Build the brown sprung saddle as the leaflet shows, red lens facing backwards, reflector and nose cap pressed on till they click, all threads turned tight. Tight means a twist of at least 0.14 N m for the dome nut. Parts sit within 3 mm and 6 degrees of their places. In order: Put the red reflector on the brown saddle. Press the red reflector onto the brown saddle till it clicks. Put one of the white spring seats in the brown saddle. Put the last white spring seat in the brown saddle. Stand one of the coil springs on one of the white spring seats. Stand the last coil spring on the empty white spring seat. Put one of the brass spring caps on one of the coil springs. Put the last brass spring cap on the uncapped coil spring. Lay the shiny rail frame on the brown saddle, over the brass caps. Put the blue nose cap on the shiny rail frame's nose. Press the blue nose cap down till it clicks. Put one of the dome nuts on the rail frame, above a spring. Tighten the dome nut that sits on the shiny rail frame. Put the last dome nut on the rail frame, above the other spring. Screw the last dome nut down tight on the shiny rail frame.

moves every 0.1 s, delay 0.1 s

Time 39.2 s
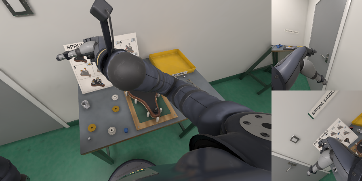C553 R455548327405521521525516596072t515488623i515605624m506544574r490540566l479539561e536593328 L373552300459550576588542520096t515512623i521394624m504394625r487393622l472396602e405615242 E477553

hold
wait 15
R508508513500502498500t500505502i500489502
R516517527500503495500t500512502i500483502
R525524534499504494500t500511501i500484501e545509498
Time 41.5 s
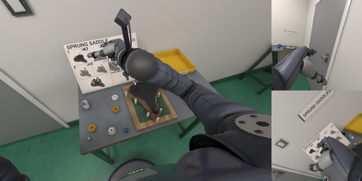C553 R470562346410532529534514593043t515505625i515582626m506544574r490540566l478539560e565598324 L373552300459550576588542520096t515512623i521394624m504394625r487393622l472396602e404615242 E477553

R539528525499505493500t500510500i500489500e552499482
R540529522499505494500t500510500i500494500e551496480
R540530520499505493500t500509500i500495500e549493478
R539530522499505493500t500509500e543490478
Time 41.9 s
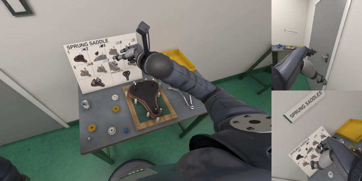C553 R487575357415541534542511590024t515518625i515571626m506544574r490540566l478539560e587596315 L373552300459550576588542520096t515512623i521394624m504394625r487393622l472396602e405615242 E477553

R536530526498506493500t501511497i502485496m500500499r500500499l500500499e536488482
R530531531498506492500t500502500i500499500m500500501r500500501e525489488
R526531536498505492500t499500500m500500501r500500501
R522531539498505493500t499498501m500500501r500500501l501500500
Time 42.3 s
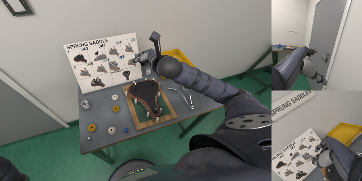C553 R502589369423551539550508586012t516526624i516564625m506544574r490540566l478539559e599592309 L373552300459550576588542520096t515512623i521394624m504394625r487393622l472396602e404615242 E477553

R520530540498506493500
R518530541497506493500
R516529542497505493500
R513529543498505493500e486503510
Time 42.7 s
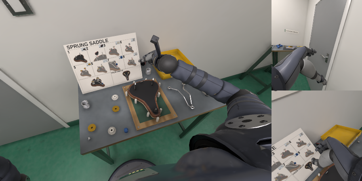C553 R511603387432560543557506582016t515525624i516568626m506544575r490540566l479539559e598593310 L373552300459550576588542520096t515512623i521394624m504394625r487393622l472396602e405615242 E477553

R510529545498505494500
R508529546497505494500
R505529546497505494500
R503528547498505493500
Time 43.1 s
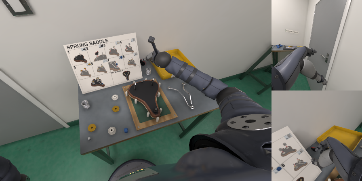C553 R516616407441568544563504578016t515525624i516568626m506544575r490540566l479539559e588595316 L373552300459550576588542520096t515512623i521394624m504394625r487393622l472396602e405615242 E477553

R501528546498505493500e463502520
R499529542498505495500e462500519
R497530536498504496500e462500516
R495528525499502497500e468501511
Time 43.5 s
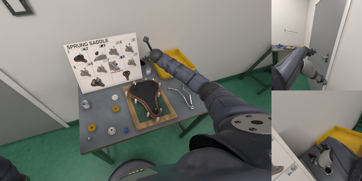C553 R517629426450574545568501573015t515525624i516568626m506544575r490540566l479539559e572596323 L373552300459550576588542520096t515512623i521394624m504394625r487393622l472396602e405615242 E477553

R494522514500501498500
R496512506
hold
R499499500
